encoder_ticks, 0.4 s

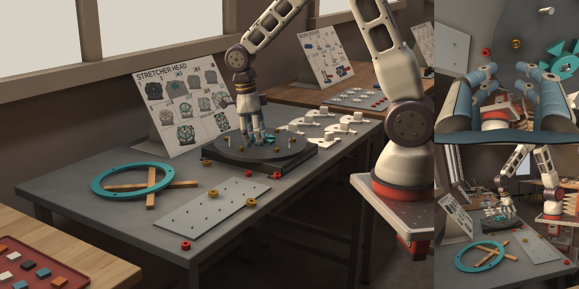R joints 30 20 117 -2 53 82, 660 -215 95, -16 6 -98, -35 -94 0, 29, tips 18 -22 147, 18 23 147, -18 23 147, -18 -23 147. Torso joints 373. Base. Camera 954 1147 584, -12 -93 -34, -99 14 -2
2384,2271,3381,2026,2654,2981,29,18,-22,147,18,23,147,-18,23,147,-18,-23,147,373,0,0,2048

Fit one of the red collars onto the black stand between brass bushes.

2374,2280,3378,2118,2658,3286,29,18,-23,147,18,22,147,-18,22,147,-18,-23,147,373,0,0,2048
